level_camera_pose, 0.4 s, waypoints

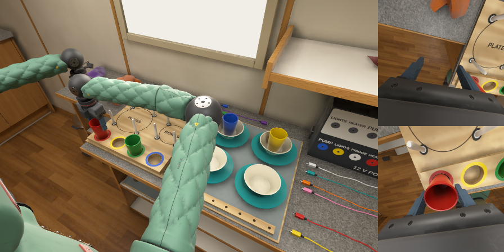R -427 664 712, 0 100 0, 87 0 -49, 67. L -515 637 883, 1 100 0, 87 0 -49, 82. Base. Camera 765, -2 69 72, 100 3 0
R393666428500600500587500451067 L371659471501600500587500451082 B500500500

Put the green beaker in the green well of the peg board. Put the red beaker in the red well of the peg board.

R393670428500600500587500451082
